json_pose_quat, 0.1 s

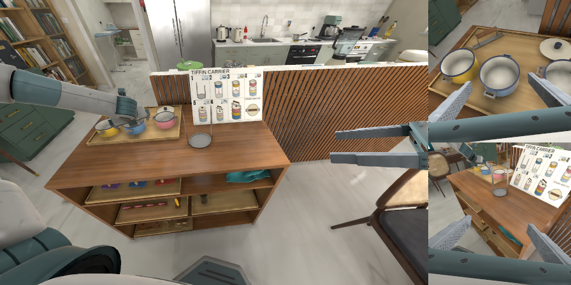R 465 -239 253, 31 78 -54, 88 -46 -16, 128. L 627 563 82, 51 54 -67, 73 -69 0, 128. Base. Camera 134 19 516, 70 16 -69, 23 -97 0
{"right": {"position": [0.465, -0.239, 0.253], "rotation": [0.305, -0.769, -0.423, -0.370], "gripper": 0.128}, "left": {"position": [0.627, 0.563, 0.082], "rotation": [0.161, -0.840, -0.363, -0.371], "gripper": 0.128}, "base": [0.000, 0.000, 0.000]}

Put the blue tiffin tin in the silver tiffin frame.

{"left": {"position": [0.645, 0.581, 0.059], "rotation": [0.161, -0.839, -0.363, -0.372]}}
